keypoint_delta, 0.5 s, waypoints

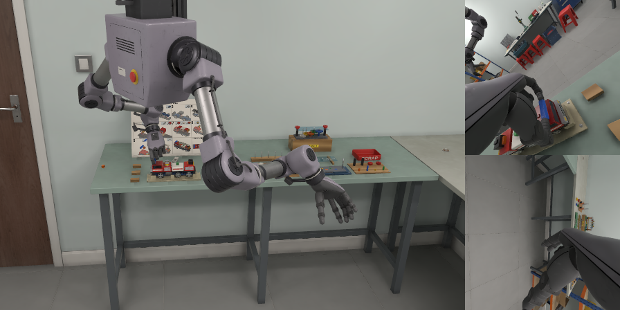R 336 742 1243, 20 76 -62, 74 30 61, 96, tips 15 -12 123, 26 105 124, 5 106 125, -16 106 122, -40 102 103. L -336 849 1906, 13 99 1, -22 2 98, 21, tips 15 -21 108, 23 -71 109, 5 -45 63, -12 -42 56, -28 -40 51. Base. Camera 934, 1 39 92, 100 -2 0

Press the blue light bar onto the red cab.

Rt500500500i500500500r500500500 L500506500504500485497501515t501493498i499508498m500500500r500500500l500501501 B500500500
